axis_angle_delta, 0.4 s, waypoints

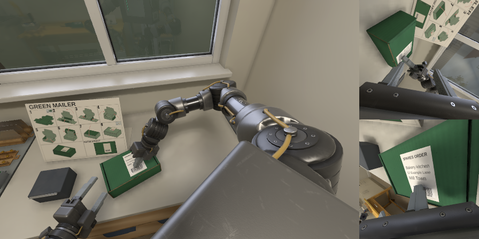R 474 -140 856, 12 57 -81, -16 -80 -58, 0. L 432 13 949, 58 -77 -27, 34 -8 94, 70. Base. Camera 108 -56 1468, 51 -49 -71, -69 -72 0

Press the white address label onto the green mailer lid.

right position: -1.8 0.3 0.2; rotation: -0.58 0.81 0.07 0.5
left position: 0.0 0.0 0.0
base: 0.0 0.0 0.0
